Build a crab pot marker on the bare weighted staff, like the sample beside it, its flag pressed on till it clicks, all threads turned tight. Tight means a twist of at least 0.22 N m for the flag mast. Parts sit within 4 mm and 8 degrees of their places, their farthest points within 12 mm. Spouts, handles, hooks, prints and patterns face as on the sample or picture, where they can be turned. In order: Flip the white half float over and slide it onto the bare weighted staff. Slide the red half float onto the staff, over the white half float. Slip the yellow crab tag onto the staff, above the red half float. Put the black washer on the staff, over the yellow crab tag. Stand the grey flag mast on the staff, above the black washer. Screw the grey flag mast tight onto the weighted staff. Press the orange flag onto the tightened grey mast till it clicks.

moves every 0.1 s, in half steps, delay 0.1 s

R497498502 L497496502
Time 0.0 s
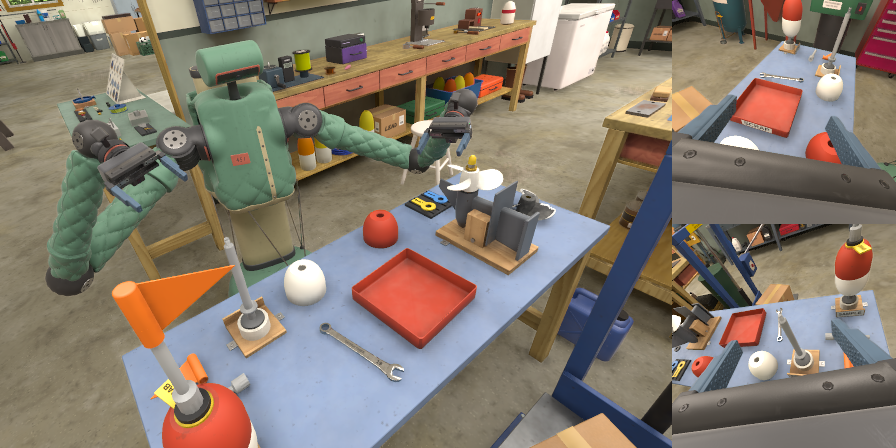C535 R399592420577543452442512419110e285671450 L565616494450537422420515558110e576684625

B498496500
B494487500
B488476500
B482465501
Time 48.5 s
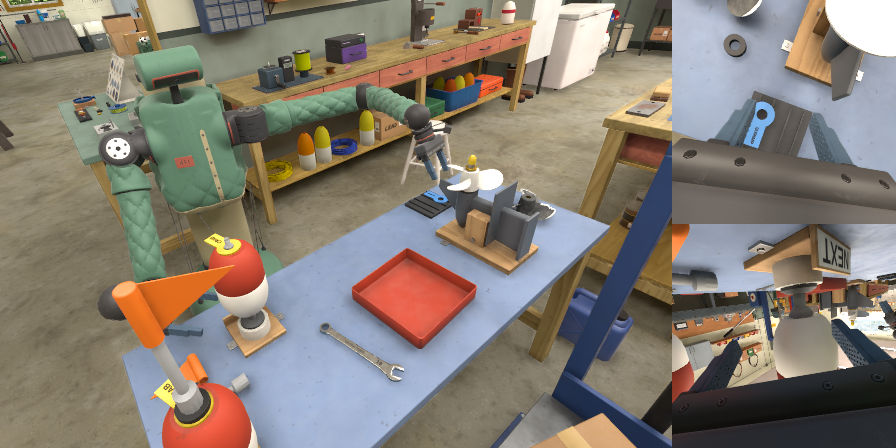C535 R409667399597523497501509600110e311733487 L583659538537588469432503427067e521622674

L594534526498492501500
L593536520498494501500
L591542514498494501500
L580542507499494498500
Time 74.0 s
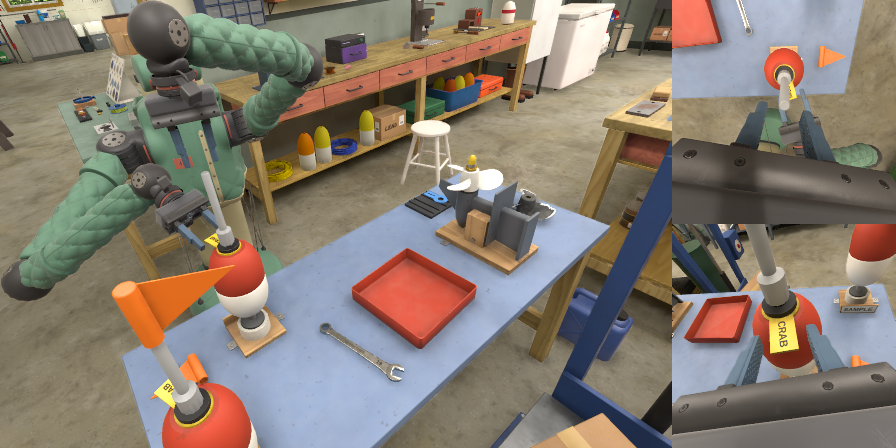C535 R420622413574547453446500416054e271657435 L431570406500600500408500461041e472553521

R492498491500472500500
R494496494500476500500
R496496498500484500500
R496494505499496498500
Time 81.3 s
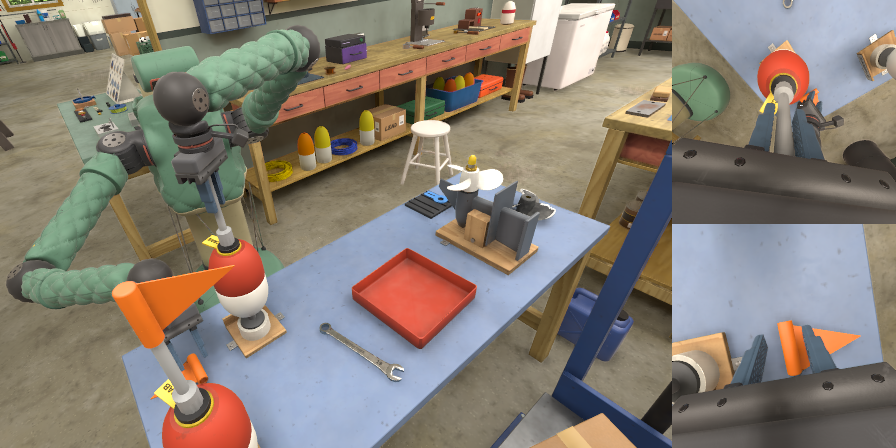C535 R404678373525592468421500438044e276659434 L431595406500600500490500401023e469542529

L500498504500394500500
R499496503 L500496504500396500500
L501496502498432501500
L501496502498472501500
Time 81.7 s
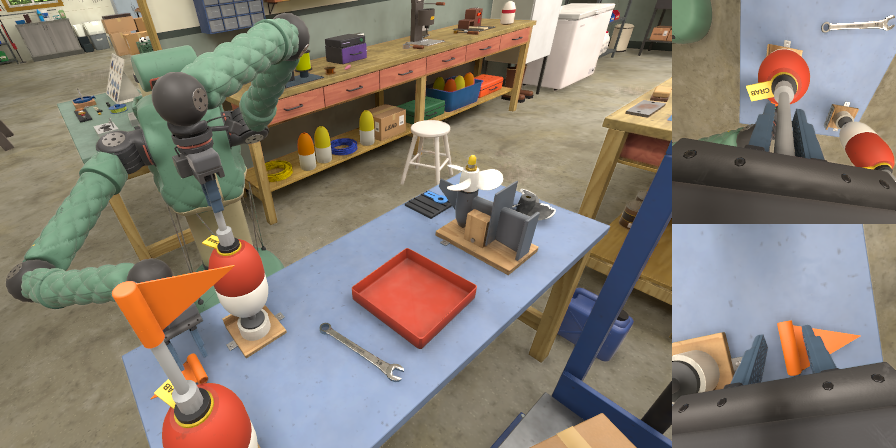C535 R404678374525592468421500438044e275658434 L431596406500600500564500423023e463535530

L502498503500494500500
L502496503500500500488
hold
L500496504
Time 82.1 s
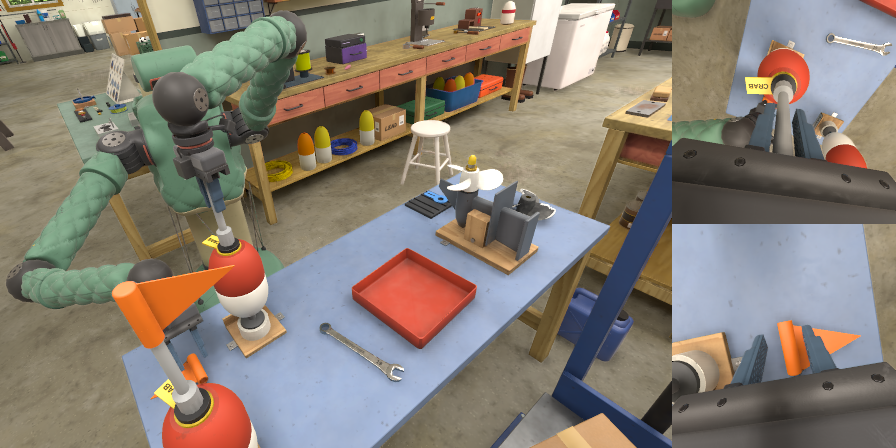C535 R404678373525592468421500438044e276658434 L431596406500600500573500432023e462534531

hold
hold
hold
R504504500 L502498503500546500494
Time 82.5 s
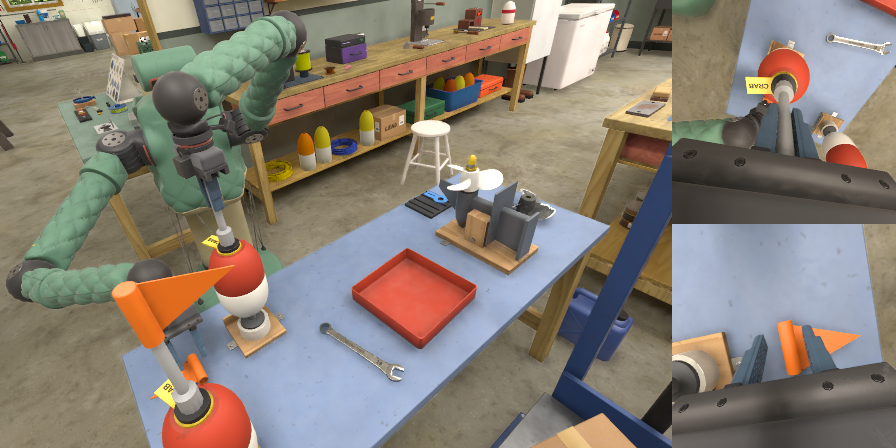C535 R404678373525592468421500438044e275658434 L431595406500600499573500432015e462534531

R507512496 L502498503500590500500
R511526491 L502498503500604500500e524548471
R511536488 L501498502500606500500
R511538488 L499498503499606498500
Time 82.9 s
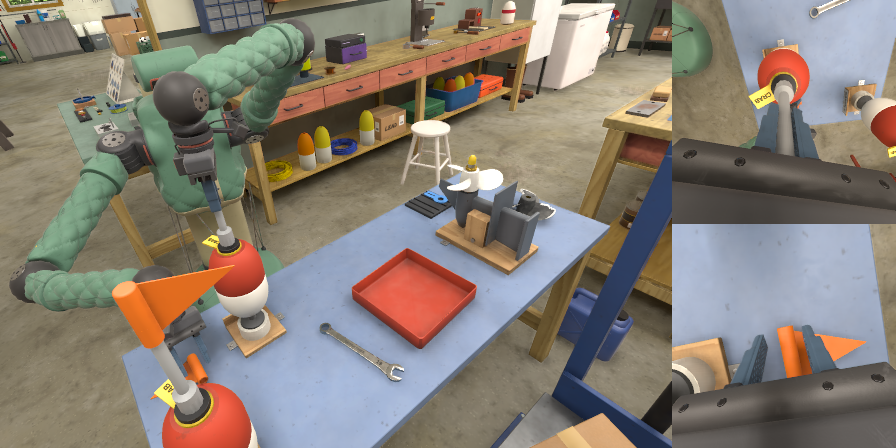C535 R405683372525592468421500438044e277660435 L431595406500600500519500402015e467539530

R511534488499502498489 L502498503499606498500
R512526493 L502498503499606498500e514542473
R507520493 L502498503499606498500
R505512497 L502498503499606498500
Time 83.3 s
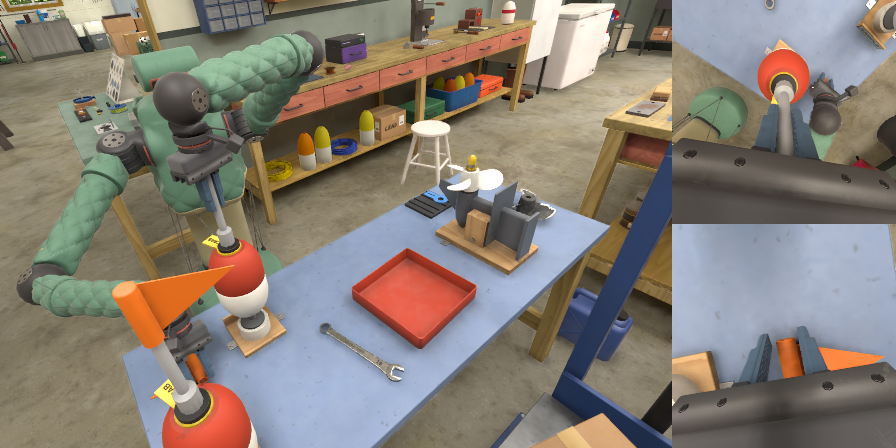C535 R408691369525591468421500439033e279663435 L431595406500600500443500418015e472546527

R502506499498500501485 L501498502499608498500
R501500502 L501498502499604498500e507540474
L501498502497606499500
L501498502497606499500
